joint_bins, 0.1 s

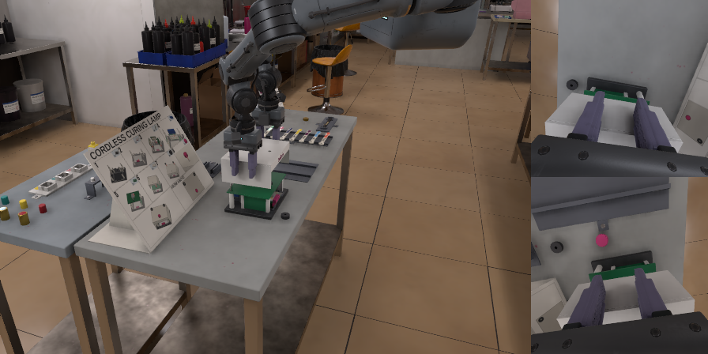R joints 59 46 -95 113 -73 -30 90, 329 -201 156, 0 -1 -100, -90 43 0, 41. L joints 79 3 -116 81 -63 -7 53, 424 -3 157, 0 1 -100, 90 -43 -1, 41. Torso joints 614. Base. Camera 506 1123 693, -11 -89 -44, -99 13 0

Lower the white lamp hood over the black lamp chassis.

128 128 128 128 128 128 128 109 128 128 128 128 128 128 128 108 128 128 128 128
